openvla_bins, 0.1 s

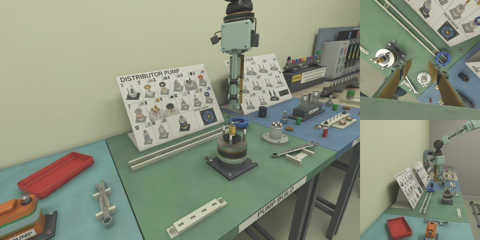R 201 -74 620, 9 93 35, 44 -36 83, 62. Base. Camera 344, -9 -92 -37

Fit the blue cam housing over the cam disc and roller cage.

136 128 148 126 111 121 138 128 128 128
